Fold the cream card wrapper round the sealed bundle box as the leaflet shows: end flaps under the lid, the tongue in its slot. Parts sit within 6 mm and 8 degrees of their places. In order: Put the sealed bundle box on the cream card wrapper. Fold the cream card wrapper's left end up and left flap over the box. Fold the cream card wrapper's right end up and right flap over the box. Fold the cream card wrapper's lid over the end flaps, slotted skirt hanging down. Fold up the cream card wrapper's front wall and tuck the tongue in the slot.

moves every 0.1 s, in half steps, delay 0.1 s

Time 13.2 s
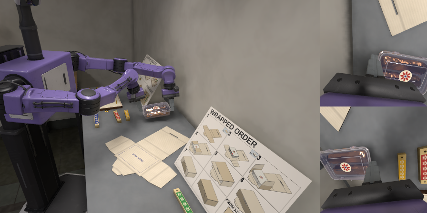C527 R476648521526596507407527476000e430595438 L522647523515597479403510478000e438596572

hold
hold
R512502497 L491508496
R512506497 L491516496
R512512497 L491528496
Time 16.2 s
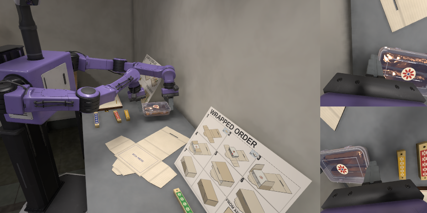C527 R475648522522597506405522478000e429595442 L521647526513597478403508479000e437596573

R512494497
R511494498
hold
R511496496500498496500 L490502492499500503500
R510494482500494496500 L490500487499494503500
R511494463500486496500 L488500479499488503500
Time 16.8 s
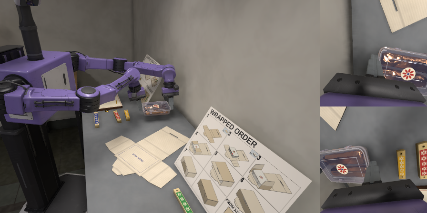C527 R475648522521598506405522478000e429595442 L521647526513597478403508478000e438595573

R510492434501476495500 L483496466499478503500
R510490406501466495500 L479496452499468503500
R510490386501458495500 L473496442499460503500
R510492378501454497500 L470498437499456503500
R512494377501452497500 L467498436499454503500
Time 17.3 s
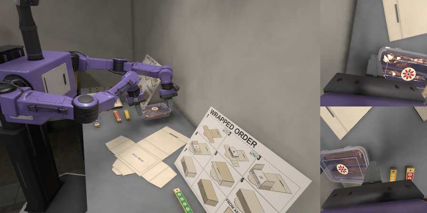C527 R475647505520597511412523458000e433595424 L519646519518597481410508457000e437596573

R514496381500452496500 L464500435499454503500
R516496384500450496500 L463502436499454503500
R517496386500450496500 L460502435499456503500e506514478
R517496390501452497500e467502408 L457502435499456503500
R517496395502452496500 L457500435498456504500
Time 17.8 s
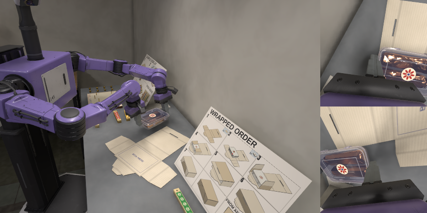C527 R477647478514597518433523429000e429595397 L513646507524596489431509428000e438598570

R519498401502452496500 L455500436499454503500
R521496405502450496500 L454500437499454503500
R521496409501450497500 L451500436499454503500
R520496414501452497500 L449500437499456503500
R521496421501452497500 L449500437498456501500
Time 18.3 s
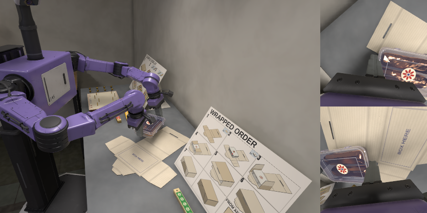C527 R481647455507597522462523410000e422594381 L504646494526597497462508408000e440599564

R521498425502452496500 L450500439498454501500
R522500431503450498500 L449500437498454501500
R521500437503450498500 L448502438498454501500
R521500441502450499500 L448504438498454501500
R520504447502452499500 L449506440500454500500
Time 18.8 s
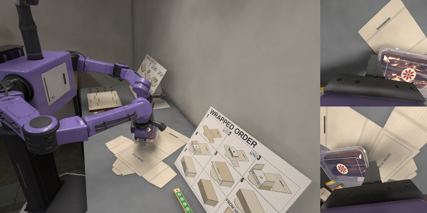C527 R486647438499597524497524403000e418591375 L494647482525597506497507400000e442600555

R521506453502452499500 L449506440501454502500
R519508457502452499500 L449508440499454503500
R519508461502450499500 L448508438498454501500e499514436
R518508467502450499500 L448510438497454499500
R518508471503450501500 L449510437499454498500
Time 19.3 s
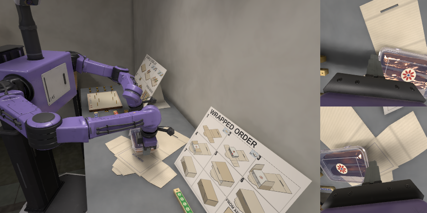C527 R490649426491597521531523408000e420588377 L482649470521597515532508406000e443601543

R514510473503452501500 L451510436500454500500
R515512478503452501500 L453512435500454500500
R511514480503452501500 L455514436498454501500
R510514485503456501500 L461516442497460499500
R506512490503464501500 L469514451499466498500
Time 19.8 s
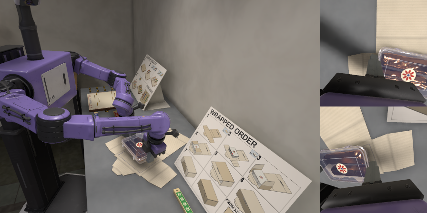C527 R495653418483597517564524427000e425587384 L470653456513597521565508424000e441604525

R502510496503474501500 L480510465499476498500
R498506501 L490504478499486498500
hold
hold
hold
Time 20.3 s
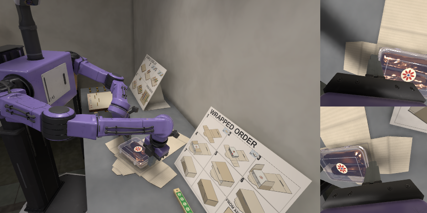C527 R496654417482597515572524434000e426588386 L467654452511597523573508432000e439605520

R495502507501496502500 L503502498
R495504507 L502504496499498498500
R496508509501494502500 L502508496499496498500
R496512509 L500510496499494498500
R498514508501494502500 L501512497
R499514505 L499512498500496500500
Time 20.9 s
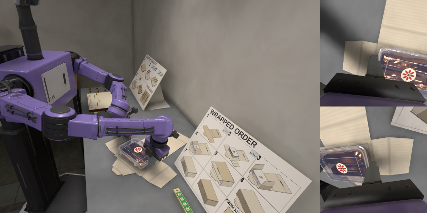C527 R496656417482597515573523436000e426588387 L467656452511597523574507433000e439606520

R503510501 L496510505
R506504494 L489504509
R512494488502500496500 L477500516499500498500
R513484483502502492500 L465498520498502497500
R508474486503506482500 L454500520495506496500
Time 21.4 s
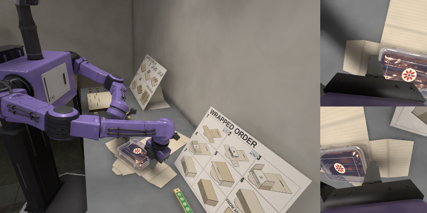C527 R497658416481597515574524437000e427589389 L465657453511597523575507434000e439607522

R498468492505508474500 L445500516495508496500
R493464492509508467500 L444502514495508496500
R496464493509508464500 L447502512495508496500
R506468490512506465500 L458502515495506496500
R515476486514506469500e451516448 L468502516495504496500
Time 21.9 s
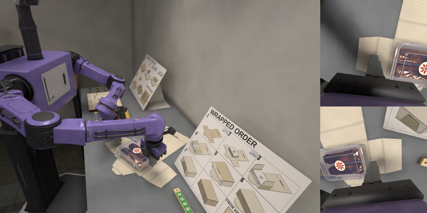C527 R498651414502598519574512434000e418587375 L453657456516597518571502430000e439611530

R517482485513504474500 L479500515497502495500
R515490486508502482500 L487500510
R509494492 L494498506
R502498496502500496500
R500498500
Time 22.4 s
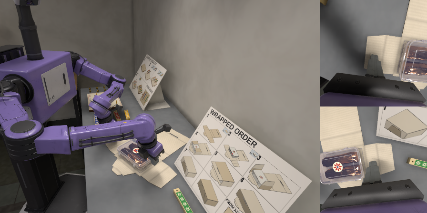C527 R501647411520594526574503432000e411590367 L449658459519597516570498428000e439612534

hold
hold
R499524503 L531500486498496501500
R499546503 L561498474497494499500
R501562502 L569498464499494498500
